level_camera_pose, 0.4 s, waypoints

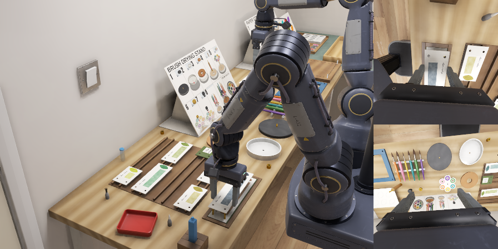R 280 519 1447, 0 100 0, -51 0 -86, 110. L 95 742 895, 0 100 0, -86 0 51, 57. Camera 790, -1 48 87, 100 2 0
R570630612500600500449500414110 L524686474500600500414500551057

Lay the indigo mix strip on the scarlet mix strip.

L524686473500600500414500551048
